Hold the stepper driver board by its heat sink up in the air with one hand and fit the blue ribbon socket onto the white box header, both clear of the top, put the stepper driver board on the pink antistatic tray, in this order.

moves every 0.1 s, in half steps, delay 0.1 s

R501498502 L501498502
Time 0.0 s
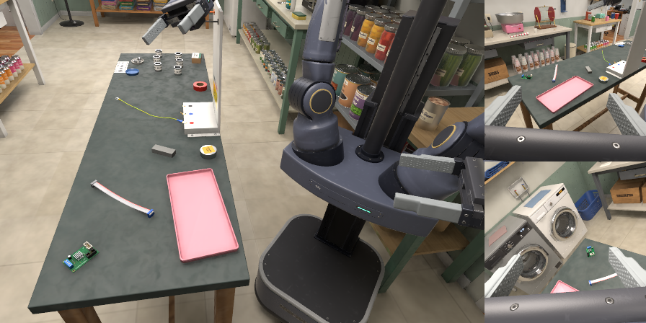C539 R459553416462534414423540550110e558520477 L562573336413522544546509588110e654523366

R499500496
R495504484503500500500
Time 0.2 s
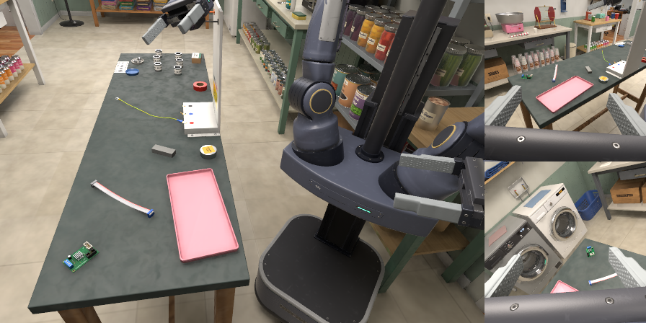C539 R459553416462534414423540550110e558520477 L562573336413522544546509588110e654523366

R487508465506500501500
R479512444508500501460
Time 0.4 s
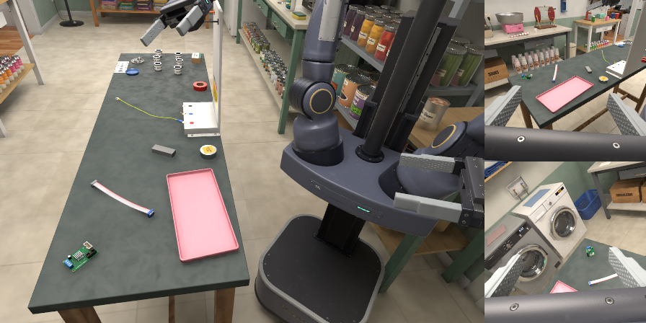C539 R458553414462535415423539551110e557519477 L562573336413522544546509588110e654523366

R471520427511498502460
R466526413512498503460
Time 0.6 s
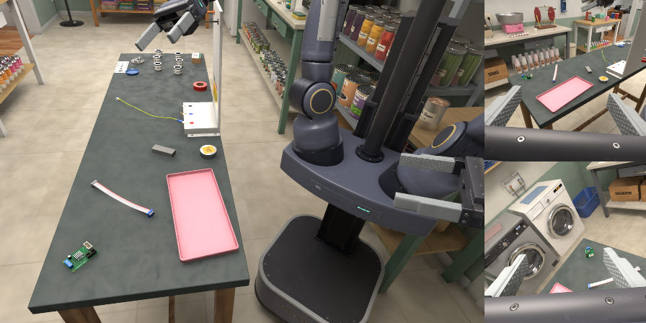C539 R455555406462538416423537552089e554519477 L562573336413522544546509588110e654523366

R463532413514500505460
R463538413515500504460
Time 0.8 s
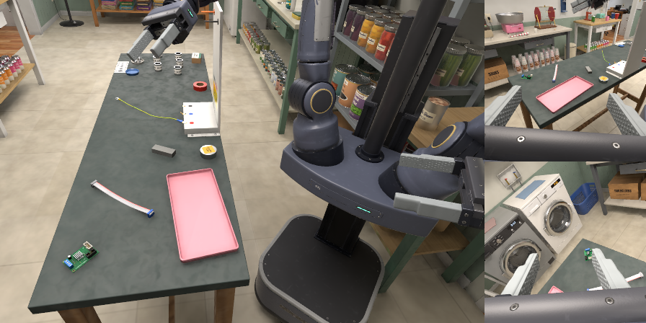C539 R451558397462542418422533553060e547519475 L562573336413522544546509588110e654523366

R466544416515500504473
R464552417514498505500
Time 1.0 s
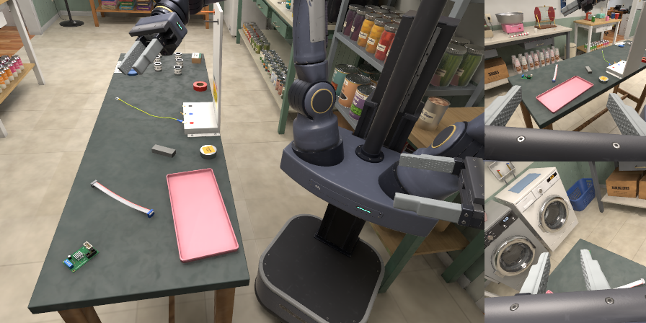C539 R447563387462547420421529555032e539520473 L562573336413522544546509588110e654523366

R465558422514498505500
R466566426514500505500
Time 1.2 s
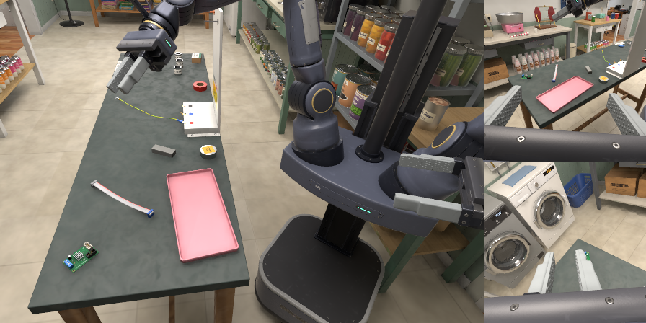C539 R443569378462550422420525555026e530522469 L562573336413522544546509588110e654523366

R467570432514500505500
R468576439514500505500
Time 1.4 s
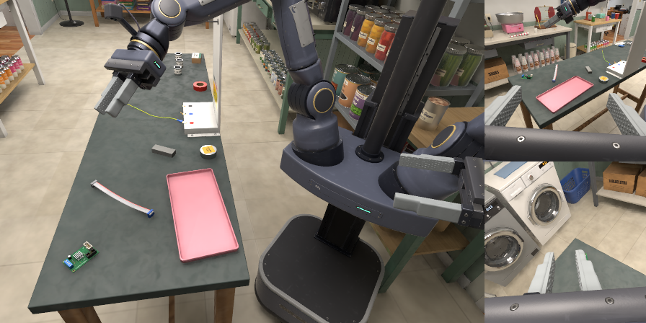C539 R439577370461554425420521556026e521524464 L562573336413522544546509588110e654523366

R471582444512498506500
R472588449512498506500
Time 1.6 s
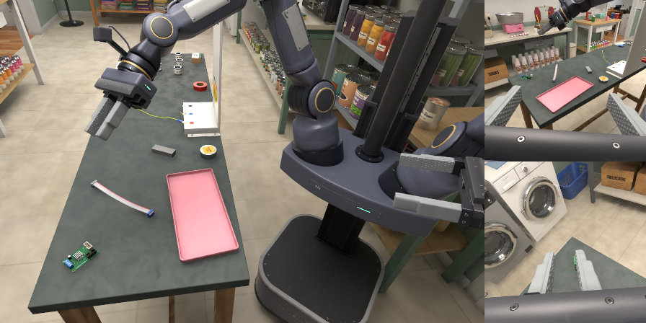C539 R435585363460557428419516557026e514527459 L562573336413522544546509588110e654523366

R474590457512500506500
R475596459512500506500
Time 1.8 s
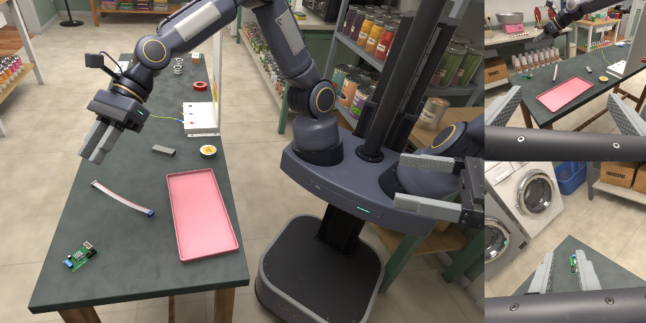C539 R432595357460559430418512557026e508530452 L562573336413522544546509588110e654523366

R475598466511500505500
R479598471509500506500
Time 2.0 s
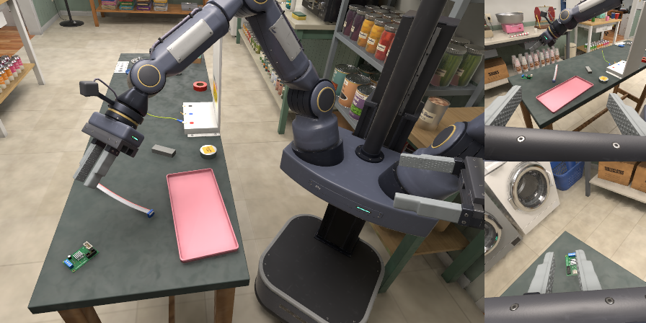C539 R429606353459561432418508557026e503535446 L562573336413522544546509588110e654523366

R482590479508498507500
R485582483506498505500
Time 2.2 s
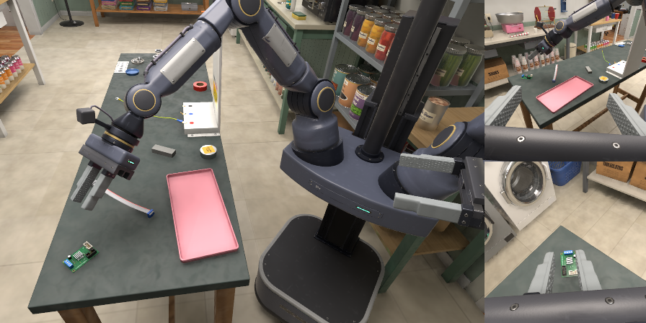C539 R427617350458563434418504557026e499540440 L562573336413522544546509588110e654523366

R489566488505500504500
R495542494504500502500
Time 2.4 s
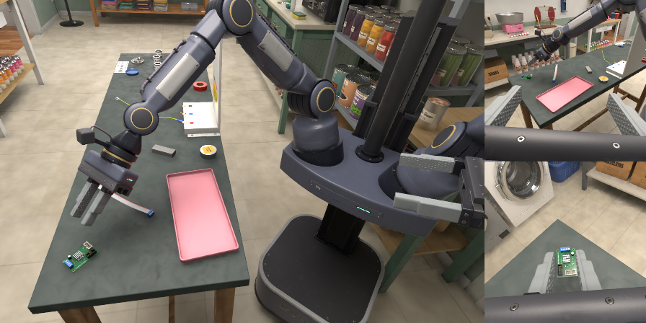C539 R425625348457564436417502556026e494545437 L562573336413522544546509588110e654523366

R499520498
R498506501
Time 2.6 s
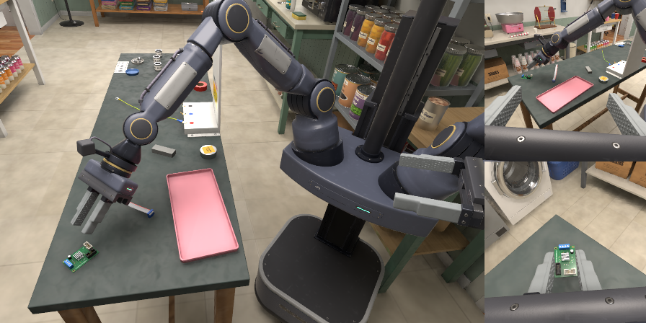C539 R425629347457564436417501556026e493547434 L562573336413522544546509588110e654523366

hold
hold
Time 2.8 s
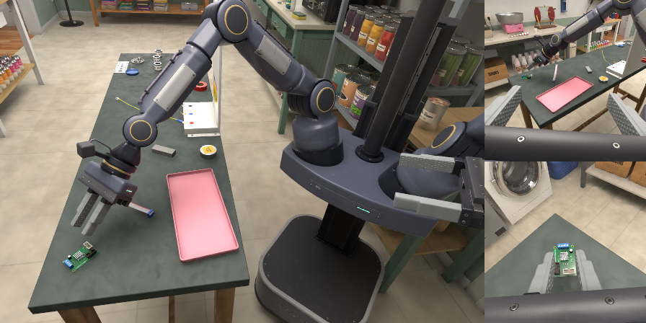C539 R424630347457564436417500556026e492548434 L562573336413522544546509588110e654523366

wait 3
R504496502
hold
R501496502
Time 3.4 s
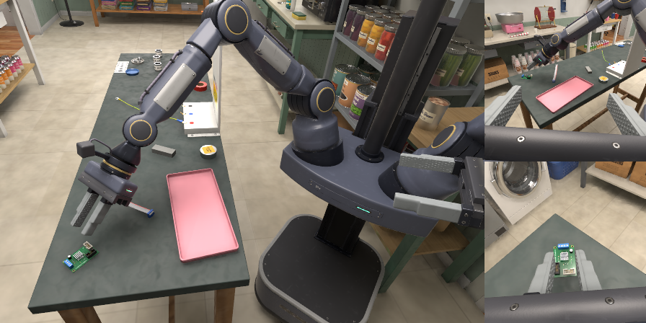C539 R425630347457564436417500556026e492548434 L562573336413522544546509588110e654523366

hold
hold
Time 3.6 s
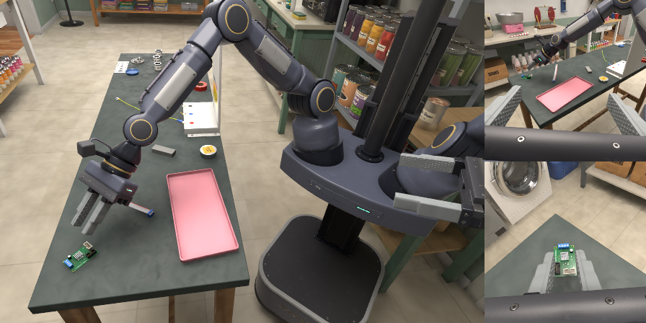C539 R425629347457564436417500556026e492548434 L562573336413522544546509588110e654523366

R502502499
R499508496
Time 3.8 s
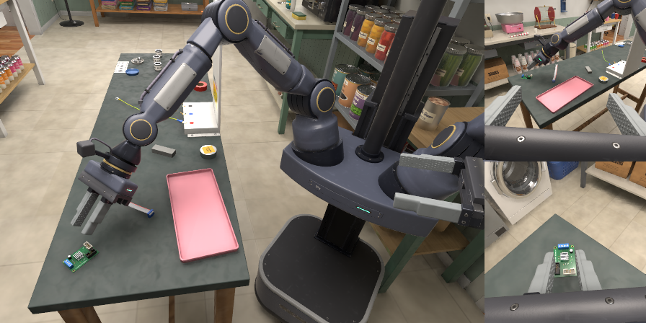C539 R425629347457564436417500556026e492548434 L562573336413522544546509588110e654523366

R496518491501500502500
R495528486
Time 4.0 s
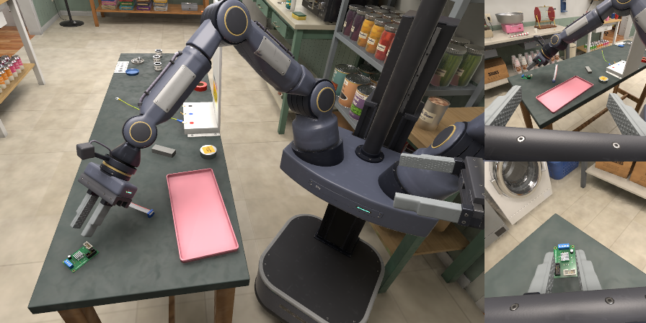C539 R424631346457564437417500556026e492549434 L562573336413522544546509588110e654523366

R495532484
R493534483
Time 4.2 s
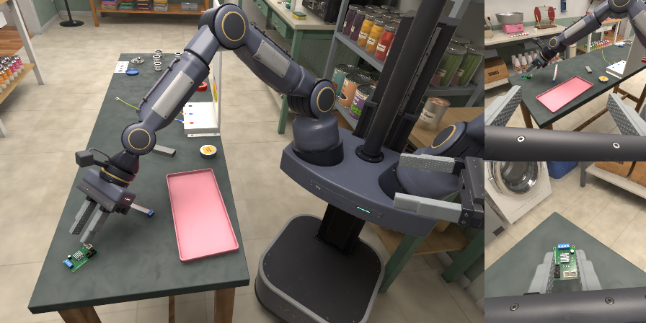C539 R424634345457564437417500556026e491551432 L562573336413522544546509588110e654523366

R492532486500502500500
R493526488
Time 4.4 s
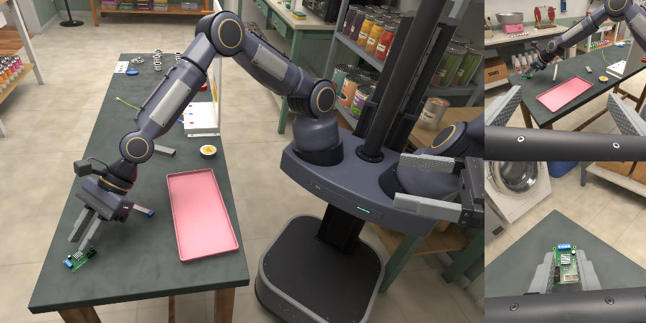C539 R422638343457564437417500556026e489554430 L562573336413522544546509588110e654523366

R496518488
R497512492
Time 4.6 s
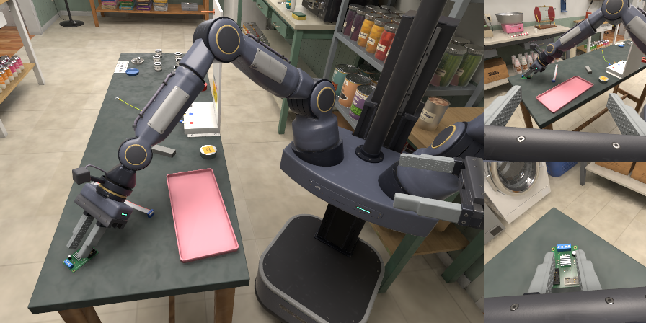C539 R422641341456564437418500557026e488557427 L562573336413522544546509588110e654523366

R498508497
R499502498
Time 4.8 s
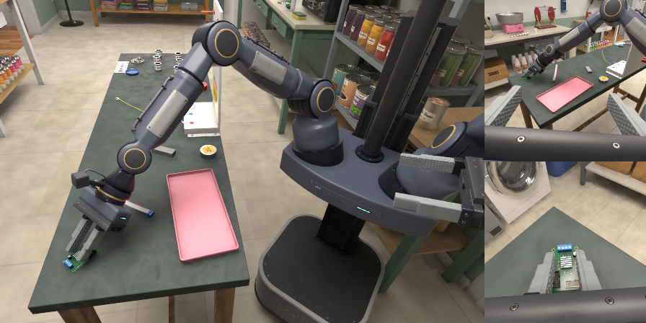C539 R421643340456565437418500557026e488558426 L562573336413522544546509588110e654523366

hold
hold
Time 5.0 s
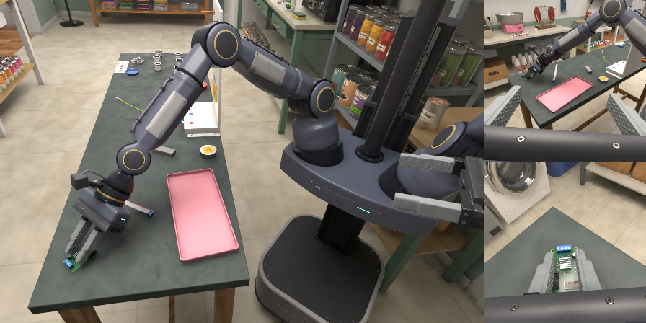C539 R421643340456564437418500557026e487559426 L562573336413522544546509588110e654523366

R501500502500500500474
hold
hold
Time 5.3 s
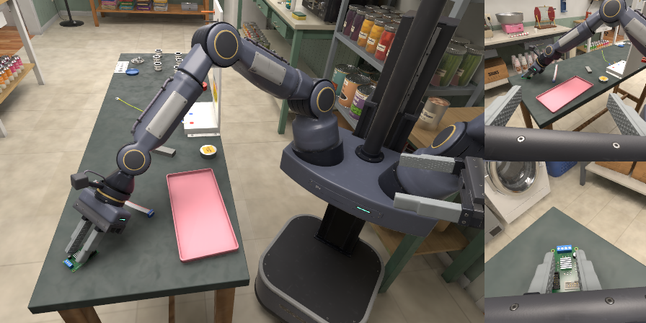C539 R421643340456564437418500557026e487559426 L562573336413522544546509588110e654523366

hold
hold
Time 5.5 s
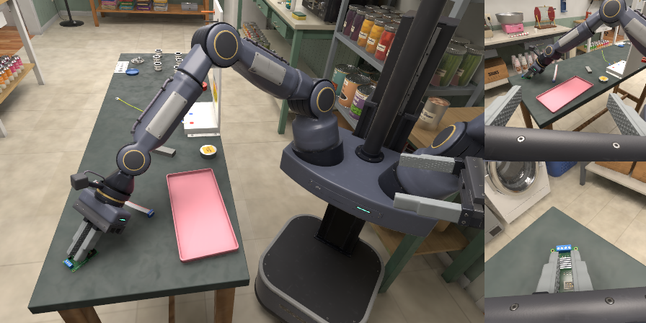C539 R421643340456564437418500557014e487559426 L562573336413522544546509588110e654523366

hold
R501490502 L497502502
R503480500 L490508503
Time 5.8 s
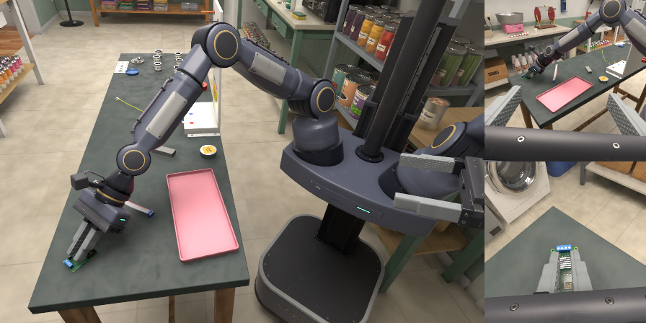C539 R421643340456565437418500557013e487559426 L562573336413522544546509588110e654523366

R506472498500496500500 L478514504499502498500
R509466496502490499500 L468520506499502496500
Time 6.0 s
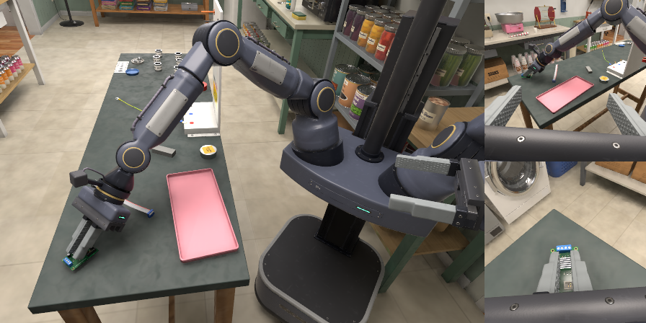C539 R421641340457565437418500557013e488558426 L560575336413522544547509588110e653523365

R515468489503482500500e496496518 L459526508499502496500
R523474483503474500500 L453528507499502496460
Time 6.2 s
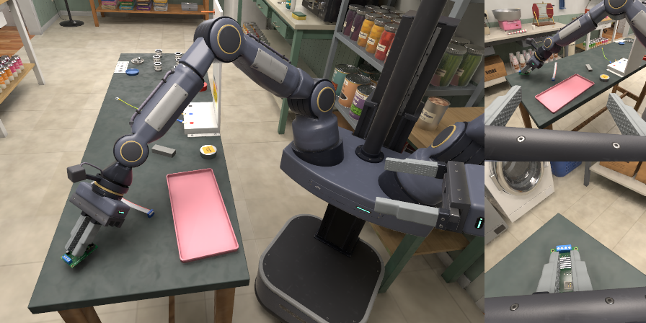C539 R422638340459565436416500554013e489556427 L557577337414523545548508588110e651524363

R527484483504470499500 L450530507498502494460
R531490482505464496500 L450530507498502494460
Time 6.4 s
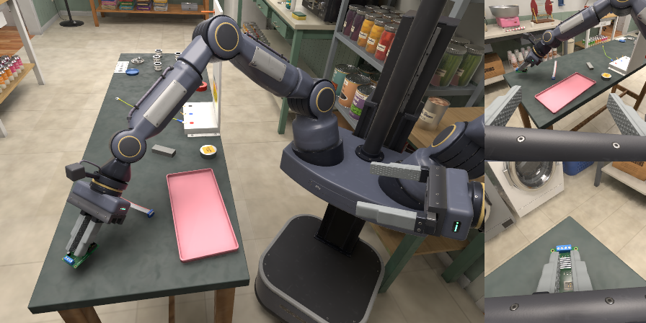C539 R425635337466566433410499544013e487557429 L550581337415525546549507587110e648525360

R535492484503462498500 L452530508499502496500
R533494488503464498500 L452530508498502497500
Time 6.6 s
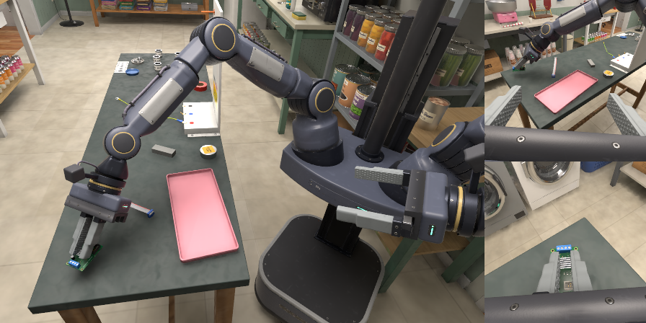C539 R428634335477568430405499531013e486558431 L545584338416528546550507586104e645526357

R535494490503462498500 L450532507496502495460
R534496492503462498500 L452530506498502494460
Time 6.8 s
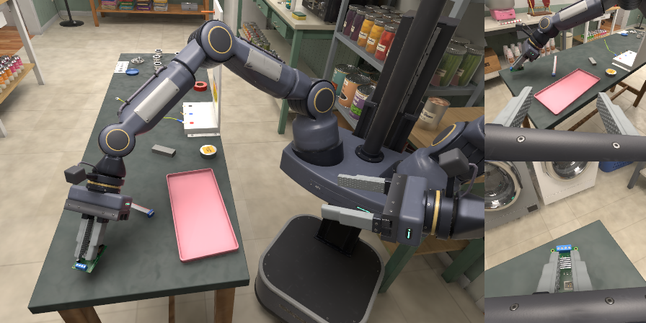C539 R432634334487569429401499517013e484561432 L539588339417529547551507586075e641527353

R532498496500464497500 L452530508498502494460
R534496500500462497500 L450530507498502494473
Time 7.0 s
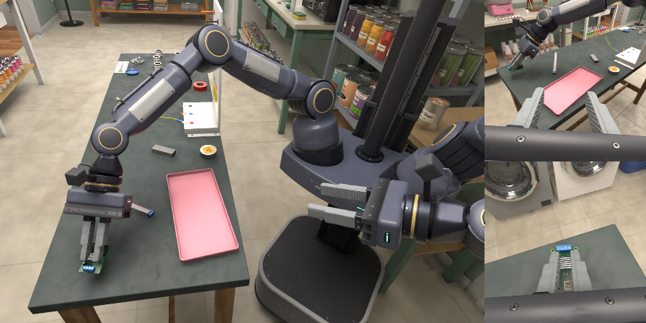C539 R435634333498570428400500503013e483563432 L533591339418531548552506585046e636529351

R534496502500462497500 L450530507
R534496505500462497500 L452530506498500497500
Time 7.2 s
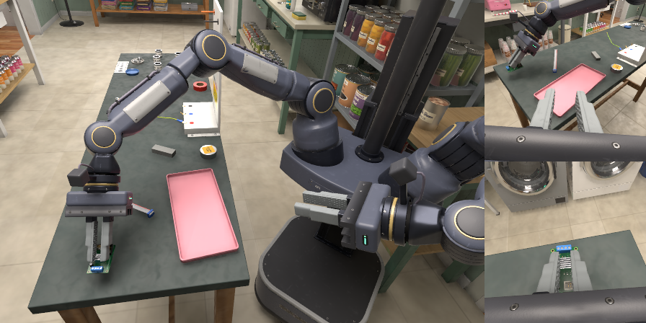C539 R439633333509570429401501489013e481566432 L528594340419534548553505585026e631531348

R533498508499464496500 L452530506498500494500
R533500511499464496500 L450530507498500494500
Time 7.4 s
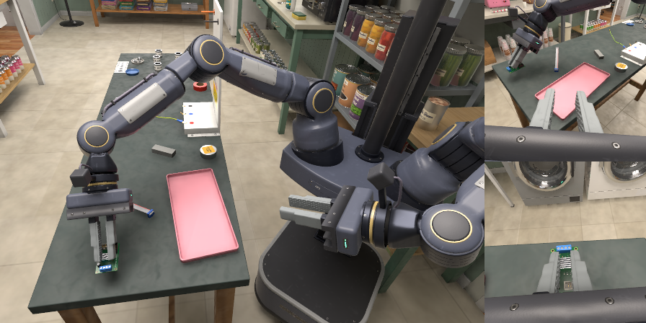C539 R442633333519570431403502475013e480569432 L522598341420535548553505585026e627533346

R531500515498462497500 L450530507498500494500
R532500516496462498500 L452528506496502495500
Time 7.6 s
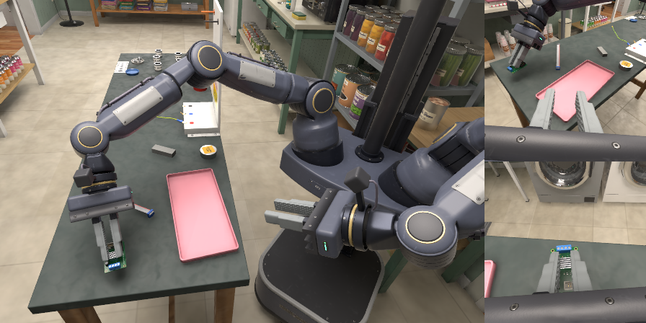C539 R445634335530569434408503462013e479572430 L516601341421537548553504585026e622535345

R533500521497464500500 L452528506496500495500
R532500524497464500500 L452530506498500494500
